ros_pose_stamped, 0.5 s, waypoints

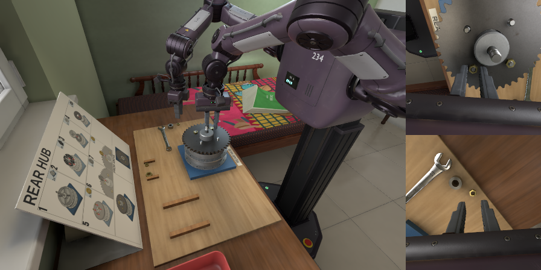R 459 -292 73, 0 0 -100, -55 -83 0, 24. L 392 -87 132, -1 -1 -100, 97 -24 -1, 18. Base. Camera 633 459 552, -28 -74 -61, -94 34 2
right_pose: {position: {x: 0.4590, y: -0.2922, z: 0.0729}, orientation: {x: 0.957, y: -0.289, z: 0.001, w: 0.000}}
right_gripper: {position: 0.0243}
left_pose: {position: {x: 0.3919, y: -0.0873, z: 0.1325}, orientation: {x: -0.788, y: -0.616, z: 0.005, w: 0.001}}
left_gripper: {position: 0.0185}
base: {forward: 0.0000, left: 0.0000, turn_left: 0.000}

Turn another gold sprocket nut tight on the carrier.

right_pose: {position: {x: 0.4588, y: -0.2922, z: 0.0733}, orientation: {x: 0.957, y: -0.289, z: 0.001, w: 0.000}}
left_pose: {position: {x: 0.3935, y: -0.0878, z: 0.1323}, orientation: {x: -0.616, y: -0.788, z: 0.002, w: 0.002}}
left_gripper: {position: 0.0065}
base: {forward: 0.0001, left: 0.0000, turn_left: 0.000}
